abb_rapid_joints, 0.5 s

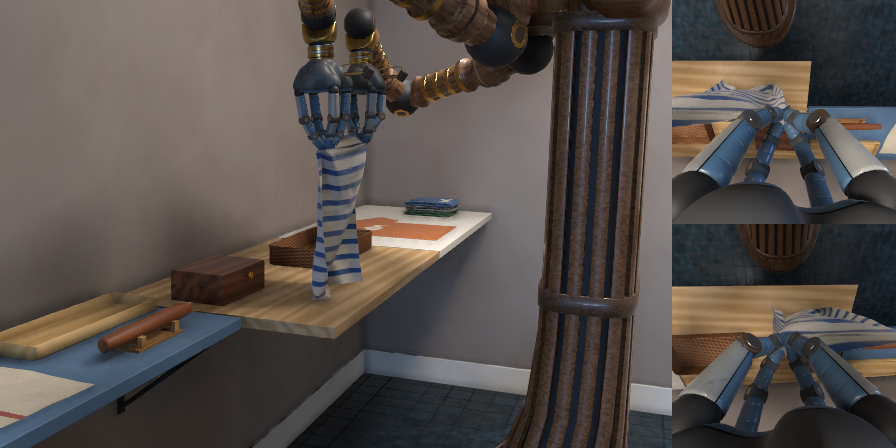R joints 31 72 -70 130 92 -112 52, 462 -35 399, -7 7 -99, 71 71 0, 1, tips 0 -11 180, 9 -1 181, 2 10 180, -12 1 181. L joints 62 108 -89 136 107 -79 27, 462 221 398, -7 -1 -100, -71 70 4, 4, tips 0 12 180, 14 1 181, -1 -12 182, -13 0 181. Torso joints 465. Base. Camera -209 1913 494, 35 -92 -16, -93 -36 1
T_ROB_R: MoveAbsJ [30.9,71.7,-69.8,129.7,91.8,-112.3,51.8], vmax, fine, tool0;
T_ROB_R: g_MoveTo 1.1;
T_ROB_R: Set_thumb [0.0,-10.6,179.6];
T_ROB_R: Set_index [8.9,-0.9,181.0];
T_ROB_R: Set_middle [1.6,10.2,180.2];
T_ROB_R: Set_ring [-12.4,0.8,180.7];
T_ROB_L: MoveAbsJ [62.2,107.5,-89.2,135.9,106.9,-78.6,26.9], vmax, fine, tool0;
T_ROB_L: g_MoveTo 4.1;
T_ROB_L: Set_thumb [0.0,11.6,180.3];
T_ROB_L: Set_index [13.6,0.5,181.4];
T_ROB_L: Set_middle [-0.5,-12.0,182.4];
T_ROB_L: Set_ring [-12.8,0.0,181.0];
Set_torso [465.4];
Set_base [0.0,0.0,0.0];

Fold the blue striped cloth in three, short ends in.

T_ROB_R: MoveAbsJ [27.1,79.3,-70.3,128.8,99.6,-110.9,57.4], vmax, fine, tool0;
T_ROB_R: g_MoveTo 0.0;
T_ROB_R: Set_thumb [0.0,20.0,157.1];
T_ROB_R: Set_index [-35.2,-0.1,143.3];
T_ROB_R: Set_middle [-0.4,-32.8,144.1];
T_ROB_R: Set_ring [33.5,-0.5,144.2];
T_ROB_L: MoveAbsJ [65.5,108.0,-84.2,137.2,111.8,-82.4,25.6], vmax, fine, tool0;
T_ROB_L: g_MoveTo 0.0;
T_ROB_L: Set_thumb [0.0,-20.3,156.9];
T_ROB_L: Set_index [-33.8,-0.3,143.7];
T_ROB_L: Set_middle [0.3,35.9,143.5];
T_ROB_L: Set_ring [32.1,0.0,144.5];
Set_torso [463.8];
Set_base [0.0,-0.1,0.0];
